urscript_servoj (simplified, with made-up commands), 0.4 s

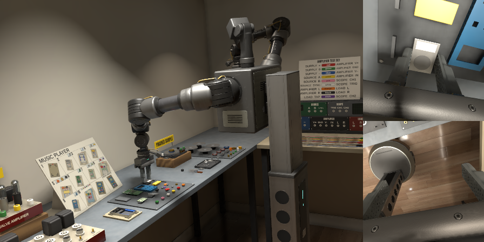R joints 9 135 5 129 -69 43 135, 305 -465 436, 0 0 -100, 0 -100 0, 110. L joints 82 16 -112 72 -65 0 150, 576 178 27, 0 0 -100, -4 100 0, 35. Torso joints 791. Base. Camera -643 1603 623, 55 -82 -16, -83 -55 -9
right: servoj([0.1559, 2.3541, 0.0906, 2.2441, -1.2014, 0.7491, 2.3639])
right: rq_move(0)
left: servoj([1.4390, 0.2843, -1.9497, 1.2652, -1.1398, -0.0002, 2.6163])
left: rq_move(173)
set_torso([0.791])
set_base([0.000, 0.000, 0.0000])

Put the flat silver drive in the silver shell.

right: servoj([0.1566, 2.3571, 0.0938, 2.2447, -1.2010, 0.7526, 2.3662])
left: servoj([1.4834, 0.4205, -1.9278, 1.4498, -1.1744, -0.0330, 2.6478])
left: rq_move(179)
